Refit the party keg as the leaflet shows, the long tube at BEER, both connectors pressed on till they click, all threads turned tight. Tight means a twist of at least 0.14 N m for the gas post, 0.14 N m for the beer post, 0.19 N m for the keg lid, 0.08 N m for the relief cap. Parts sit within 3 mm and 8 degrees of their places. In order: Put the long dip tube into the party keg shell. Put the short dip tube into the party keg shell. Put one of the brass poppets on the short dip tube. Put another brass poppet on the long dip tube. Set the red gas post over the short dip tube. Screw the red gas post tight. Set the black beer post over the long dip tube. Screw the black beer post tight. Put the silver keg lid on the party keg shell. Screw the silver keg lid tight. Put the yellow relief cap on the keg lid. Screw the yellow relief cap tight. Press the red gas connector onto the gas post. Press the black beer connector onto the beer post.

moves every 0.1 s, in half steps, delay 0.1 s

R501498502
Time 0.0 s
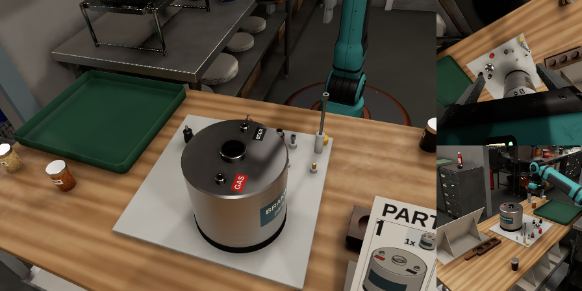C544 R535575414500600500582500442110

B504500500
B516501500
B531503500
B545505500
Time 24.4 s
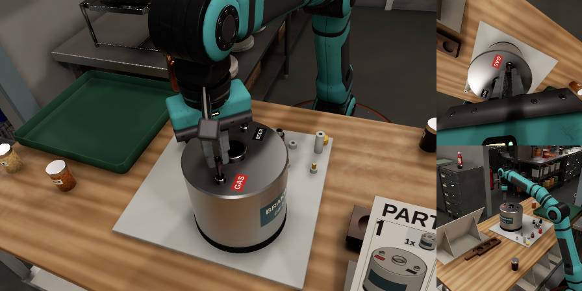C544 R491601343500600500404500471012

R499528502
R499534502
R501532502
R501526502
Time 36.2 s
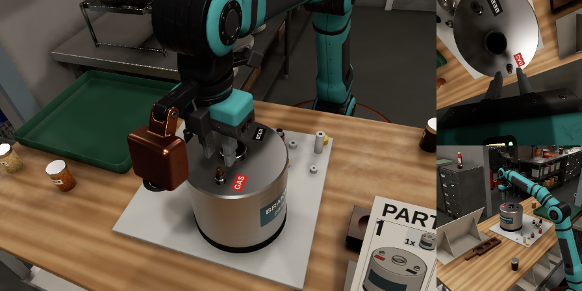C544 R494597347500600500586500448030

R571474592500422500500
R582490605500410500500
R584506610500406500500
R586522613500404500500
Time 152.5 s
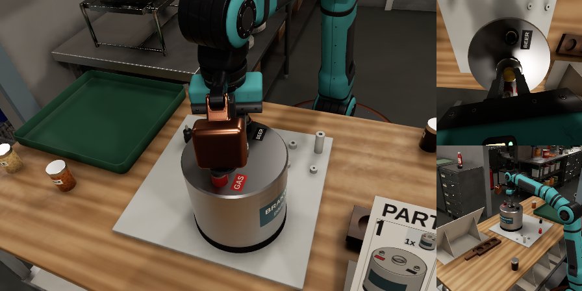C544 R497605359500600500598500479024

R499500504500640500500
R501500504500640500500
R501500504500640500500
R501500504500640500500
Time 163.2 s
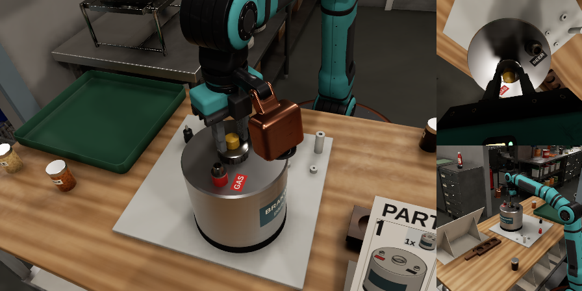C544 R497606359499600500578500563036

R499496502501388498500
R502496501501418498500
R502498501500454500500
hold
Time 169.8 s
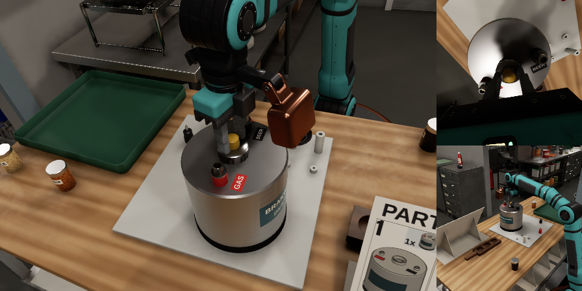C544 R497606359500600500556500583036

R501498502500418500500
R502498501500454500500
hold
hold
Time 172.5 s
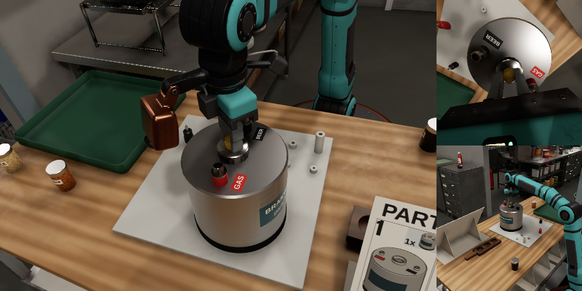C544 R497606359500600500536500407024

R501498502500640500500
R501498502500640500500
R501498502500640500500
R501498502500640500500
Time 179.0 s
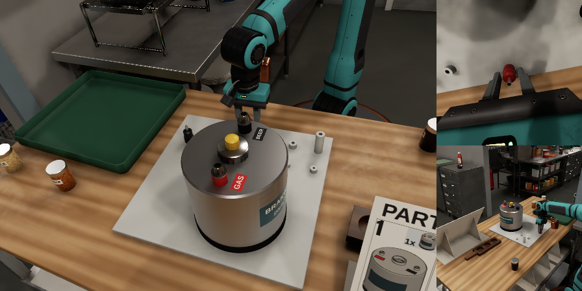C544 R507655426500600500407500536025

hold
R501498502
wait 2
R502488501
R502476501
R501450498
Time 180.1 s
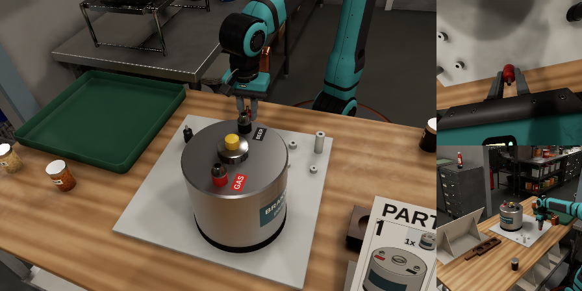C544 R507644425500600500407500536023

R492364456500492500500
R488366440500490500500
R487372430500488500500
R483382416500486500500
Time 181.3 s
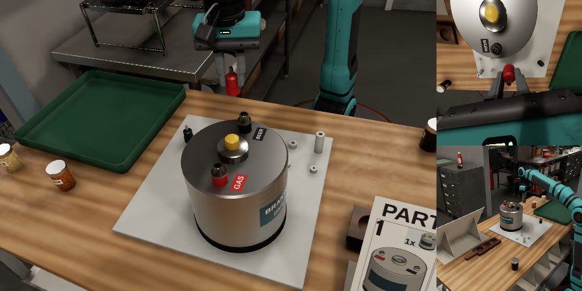C544 R499590382500600501401500512023

R471474358498478499500
R473490359498478499500
R475508365498478499500
R479526386498482499500
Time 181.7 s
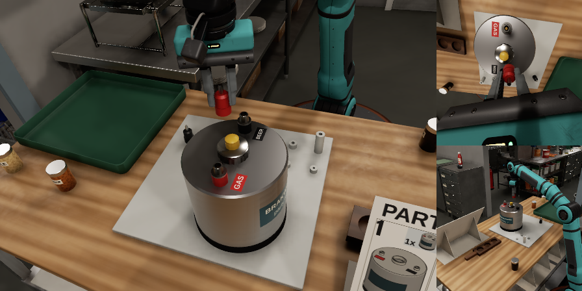C544 R494586361500600500400500501023

R484542412500486500500
R491544447
R495538474499496502500
R498524491498498501500
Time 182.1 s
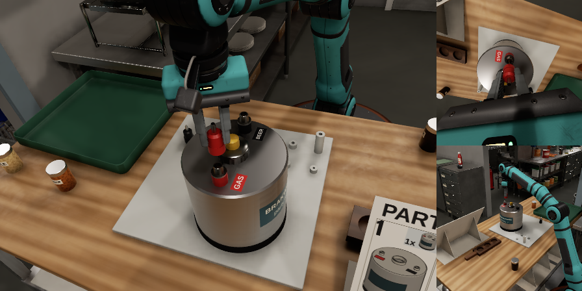C544 R491592344500600501400500492023

R501514498
hold
hold
hold
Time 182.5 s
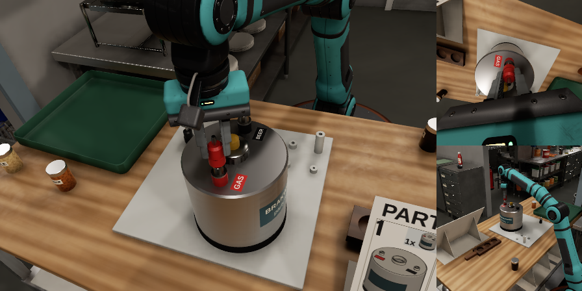C544 R491595344500600500400500492023

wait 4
R499504502
R499512502
R499518502
R501522502
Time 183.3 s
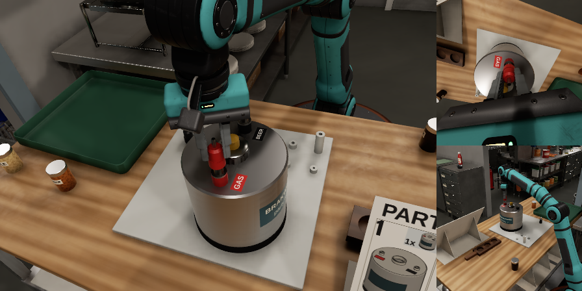C544 R491597343500600500400500492023

R501520504
R501522502
R501522502
R501522502
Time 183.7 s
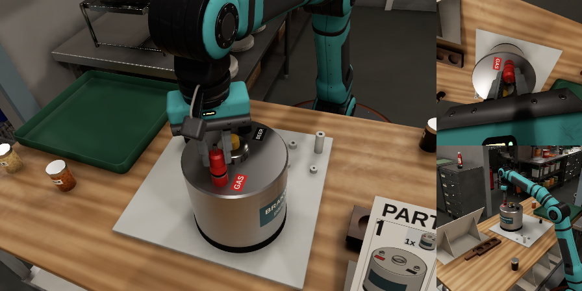C544 R491600344500600499400500492023

R501522502
hold
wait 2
R499508502
R499504502
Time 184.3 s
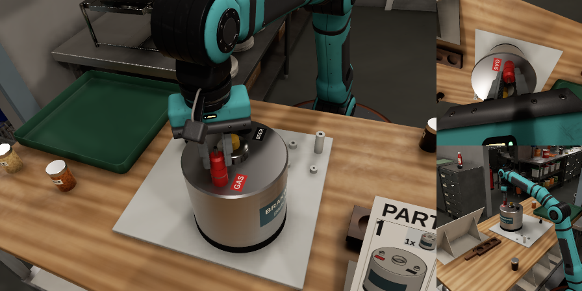C544 R491601344499600499400499492023

R499500502
R501494502
hold
hold
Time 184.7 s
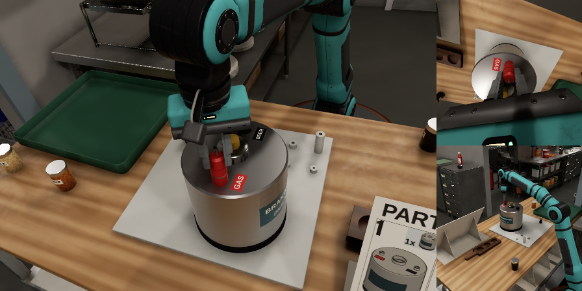C544 R491601344500600500400500492023

R501494504
hold
hold
R501496504
R501498502500500500517
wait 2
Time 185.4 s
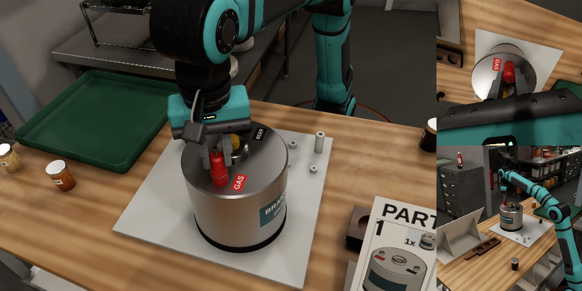C544 R491601344500600499400500492040

R499500502
hold
hold
hold
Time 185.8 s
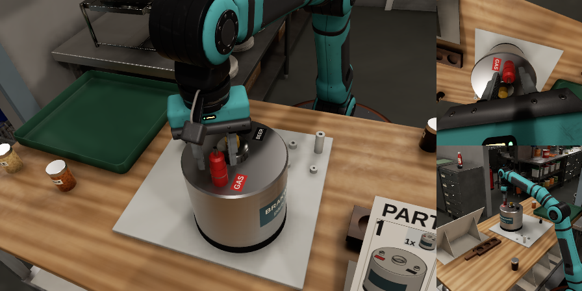C544 R491601344500600499400500492040

R501488502
R501476502
R501454502
R501438502
R499434510
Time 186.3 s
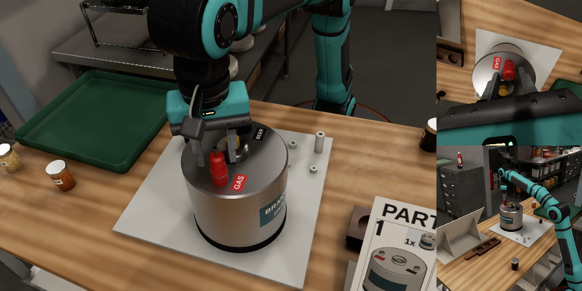C544 R491598344500600500400500492040

R496444522500502500503
R486468546500506500500
R478488569500512500500
R470512595500516500500
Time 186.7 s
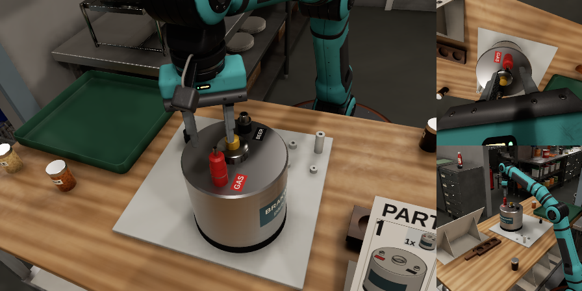C544 R490589346500600500400500493043

R464528615500518500500
R461544624500518500500
R461550626500518500500
R461558626502520501500
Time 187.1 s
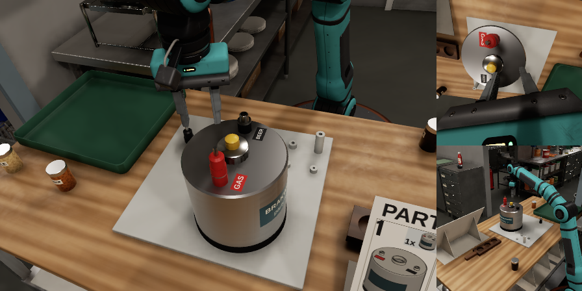C544 R485593363500600499400500502043

R461562624502520501500
R462566622502520501500
R463568620500518500500
R464572616500518500500
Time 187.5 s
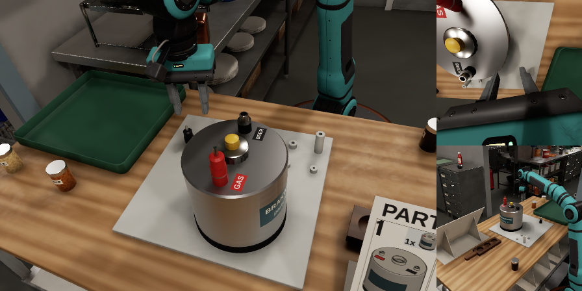C544 R477605386500600499401500515043

R464576615501518502500
R465580613501518502500
R468584609502516501500
R470590604502516501500
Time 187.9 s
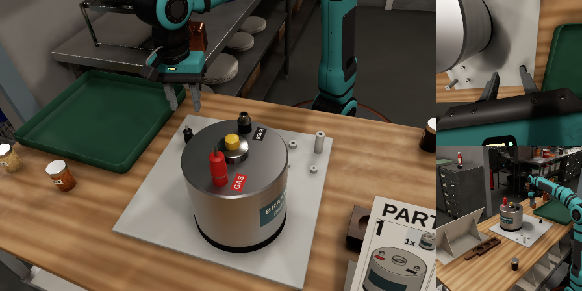C544 R471618404500600499403500525043

R472594594502514501500
R478588575502512501500
R484580554
R493562531
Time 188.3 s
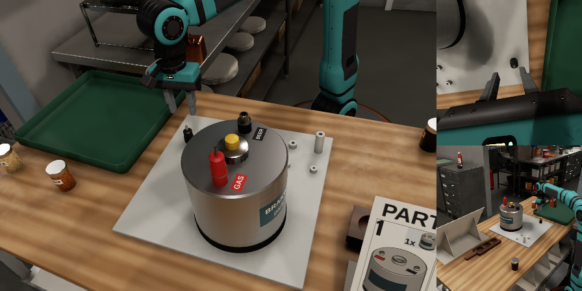C544 R466633419500600499405501532043

R498544514501502502500
R502526507
R501512502
hold
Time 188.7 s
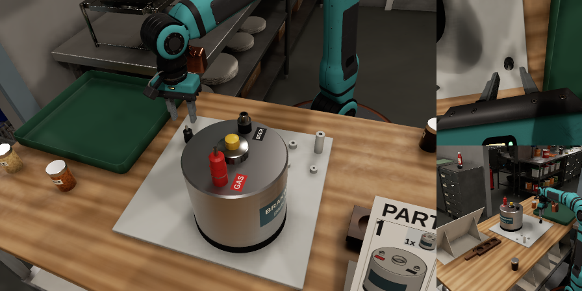C544 R465641421500600500406500533043

R502500501
hold
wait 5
R504496499
hold
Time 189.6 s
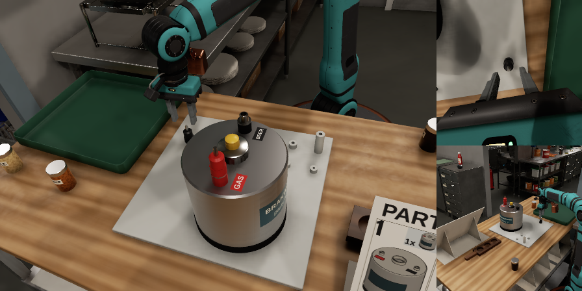C544 R465642422500600500406500533043

hold
R502498501
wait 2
R504508501
R504520501
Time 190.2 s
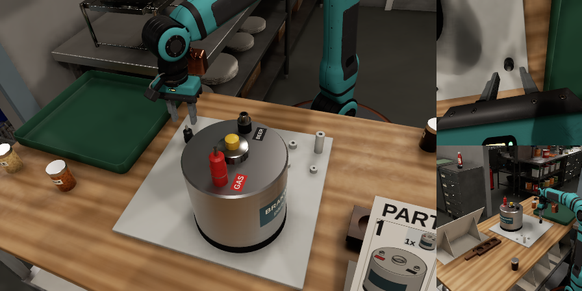C544 R465642421500600500406500533043

R504542501
R502558501
R502558501
R502548501
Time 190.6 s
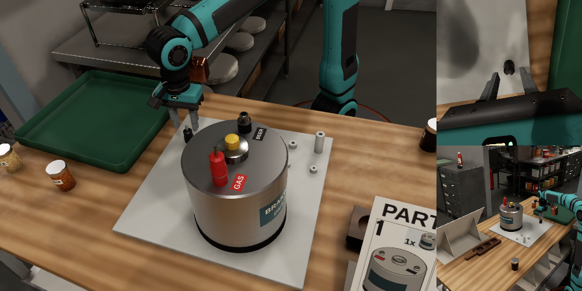C544 R465649421500600500406500533043

R504530501
R504516501
R502506501
hold
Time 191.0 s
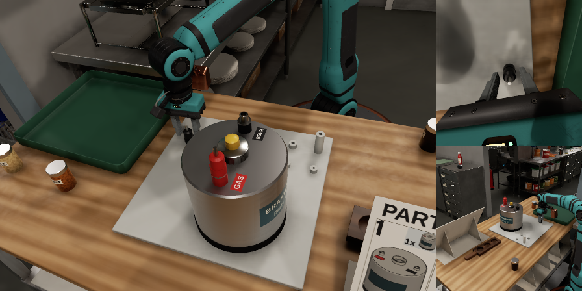C544 R466654421500600500406500533043

R502498501500500500460
R502498501500500500460
R502498501500500500463
hold
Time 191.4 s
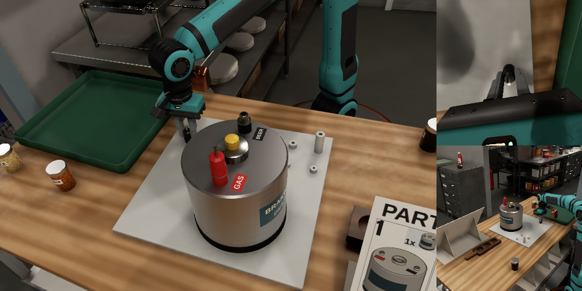C544 R465655421500600500406500533023

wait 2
R502488501
R504476499
R507452498
R511428491500498500500
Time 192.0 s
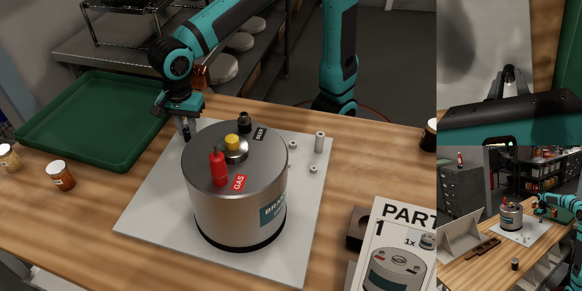C544 R465653421500600500406500533023

R518404480498496499500
R529386467498492499500
R540378456500488500500
R549376446500486500500
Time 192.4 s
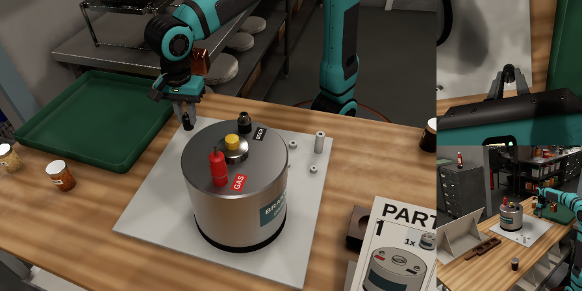C544 R468638418500600500405500531023

R555380439500484500500
R560384432498484499500
R563388429498482499500
R564392425498482499500
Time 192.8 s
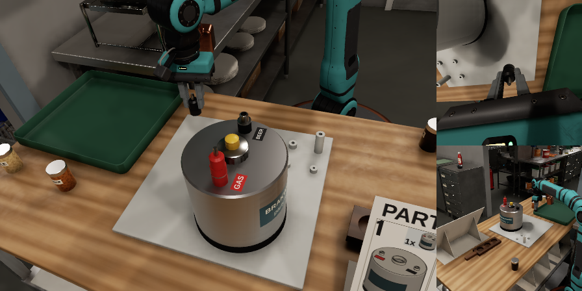C544 R477618408499600500402499522023

R567396422500482500500
R570402416500480500500
R573408413500480500500
R576416412499478498500
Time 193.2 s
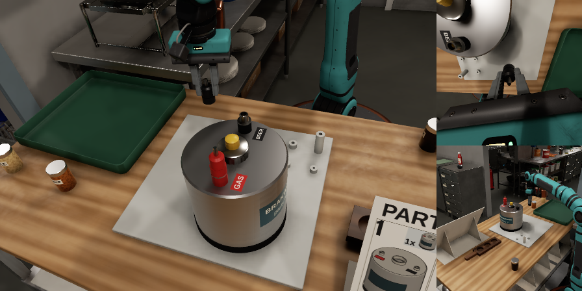C544 R488601395499600500401499512023

R573432413499478498500
R569450420499480498500
R557478433498484499500
R544502450498488499500
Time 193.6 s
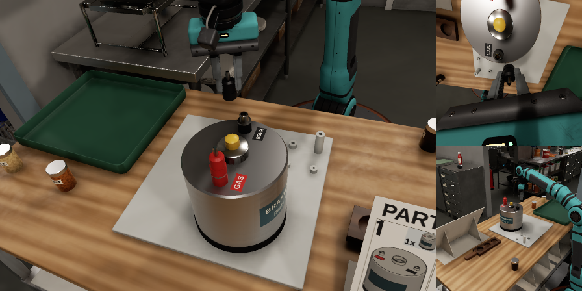C544 R499591381500600500400500500023

R527520471
R517526486500496500500
R506522495
R502512499
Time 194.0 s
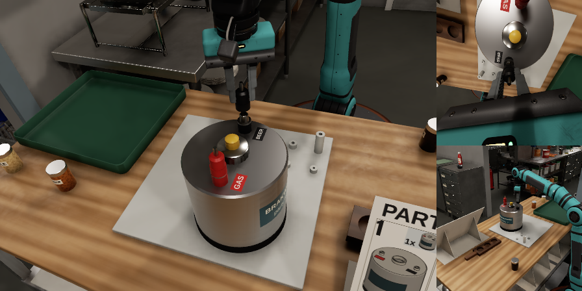C544 R504594375500600500400500495023

hold
R501500502
hold
hold
hold
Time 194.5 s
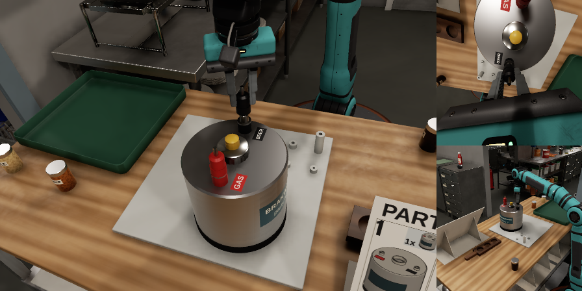C544 R504595375500600500400500495023

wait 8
R501504502
R501512502
R501518502
R501522502
R501520502
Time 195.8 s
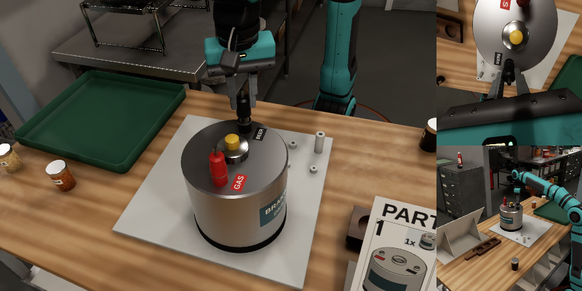C544 R504598375500600500400500495023

R501520502
R501522502
R501522502
R501522502
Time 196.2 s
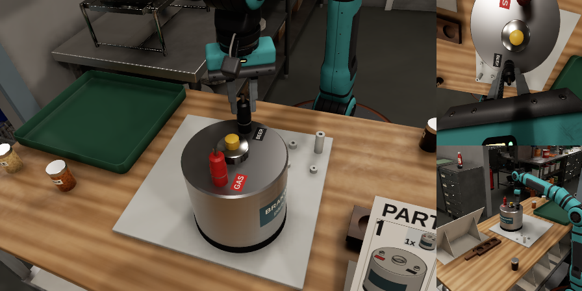C544 R504600375499600499400499495023

hold
R501514502
hold
R501510502
R501504502
R501500502
R501496502
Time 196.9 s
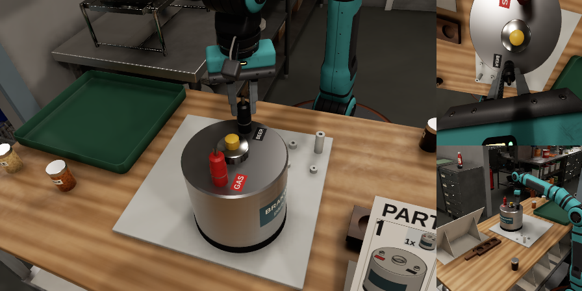C544 R504601375499600500400499495023

R501494502
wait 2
R501496502
R501498502500500500517
R501500502
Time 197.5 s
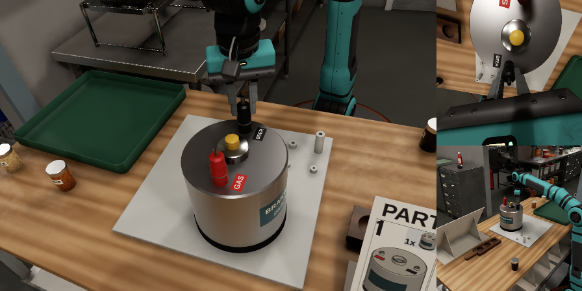C544 R504601375500600500400500495025

hold
hold
hold
hold
R501488502
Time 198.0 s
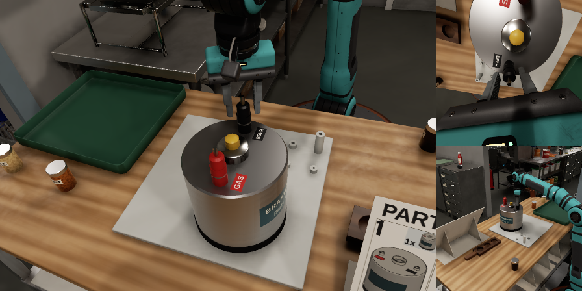C544 R504601375500600500400500495040

R501474502
R501450502
R501430504
R507418512
